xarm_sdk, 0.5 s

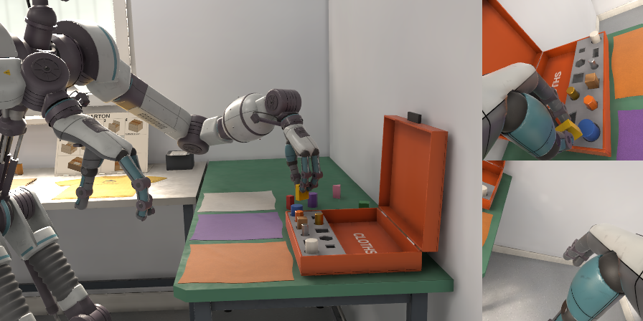R 538 -297 223, 0 0 -100, 100 1 0, 119, tips 21 -14 152, 30 130 154, 6 130 155. L 690 330 127, -1 0 -100, -82 57 0, 9, tips 22 -41 153, 30 -72 154, 5 -70 154. Camera 1138 -1027 461, -41 89 -18, 91 42 -4
right.set_servo_cartesian([538.0, -296.7, 222.9, -179.8, 0.1, 90.5])
right.set_gripper_position(850)
right.move_thumb(21.3, -13.6, 151.9)
right.move_index(29.9, 129.6, 153.6)
right.move_middle(5.8, 130.3, 154.5)
left.set_servo_cartesian([690.3, 330.4, 126.6, 179.8, -0.3, -125.1])
left.set_gripper_position(66)
left.move_thumb(21.9, -41.4, 152.8)
left.move_index(29.5, -72.3, 154.2)
left.move_middle(5.3, -70.0, 154.4)

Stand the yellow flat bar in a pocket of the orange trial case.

right.set_servo_cartesian([538.1, -296.9, 222.8, -179.8, 0.0, 90.5])
right.move_thumb(21.2, -13.5, 151.9)
right.move_index(30.0, 129.5, 153.6)
left.set_servo_cartesian([727.6, 238.8, 129.1, 180.1, 0.4, -104.3])
left.set_gripper_position(0)
left.move_thumb(22.6, -50.6, 150.2)
left.move_index(30.1, -67.1, 152.5)
left.move_middle(5.9, -66.7, 153.2)
